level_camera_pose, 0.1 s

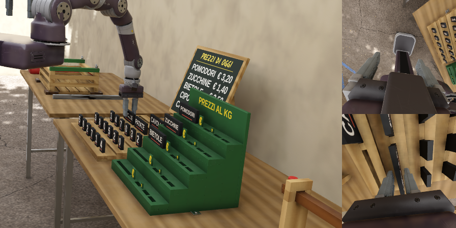R -135 467 1999, 0 100 0, -92 0 -39, 28. L -607 91 1974, 0 100 0, 93 0 -37, 94. Base. Camera 545, 2 22 98, 100 -9 0
R466617750500600500408500461028 L348523744500600500593500463094 B500500500

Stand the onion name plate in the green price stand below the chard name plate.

R466617750500600500408500462000
